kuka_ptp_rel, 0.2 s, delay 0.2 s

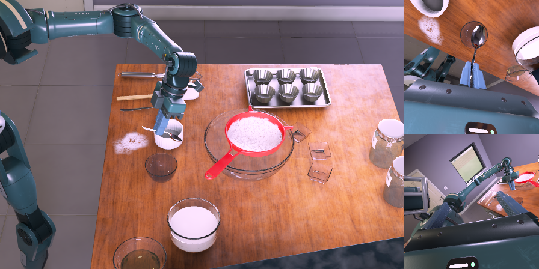R joints 62 24 -12 102 -56 84 -4, 382 -78 491, -26 96 -7, 91 22 -35, 110. L joints 83 60 -75 77 -75 98 85, 491 352 188, -10 -33 -94, 91 -40 4, 6. Torso joints 493. Camera 1490 -530 1442, -50 52 -69, 72 70 1

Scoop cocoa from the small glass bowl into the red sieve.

L: PTP_REL {A1 -2.49, A2 -0.09, A3 -0.41, A4 2.24, A5 0.33, A6 -2.53, A7 0.15}
L: GRIP(0.0)
